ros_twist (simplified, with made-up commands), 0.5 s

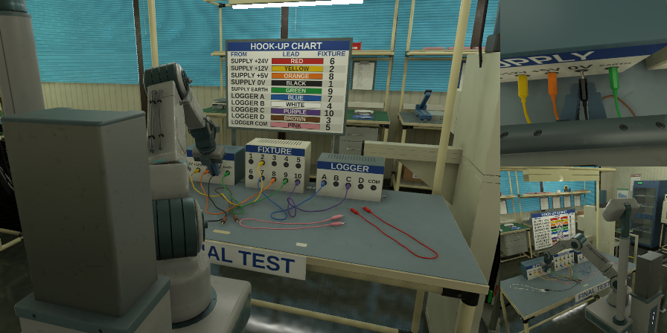R 742 177 59, 49 -2 -87, -5 -100 0, 10. Base. Camera -499 -311 466, 93 26 -28, 27 -96 0

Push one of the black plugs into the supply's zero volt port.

twist: {linear: {x: 0.033, y: -0.001, z: 0.000}, angular: {x: 0.00, y: 0.00, z: 0.00}}
gripper: {position: 0.000}
cmd_vel: {linear: {x: -0.001, y: 0.000}, angular: {z: 0.002}}
